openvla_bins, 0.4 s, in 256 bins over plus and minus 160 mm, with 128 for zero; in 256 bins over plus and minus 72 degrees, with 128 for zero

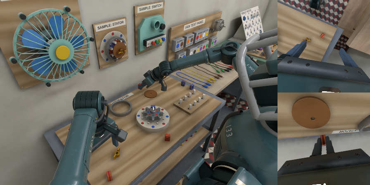R 15 -38 1045, -57 41 71, -50 51 -70, 14. L -117 195 557, 2 81 59, -64 46 -62, 110. Base. Camera 642, -1 -81 -59

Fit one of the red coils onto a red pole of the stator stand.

143 161 74 127 100 108 0 128 128 128 128 128 128 255 128 128 128
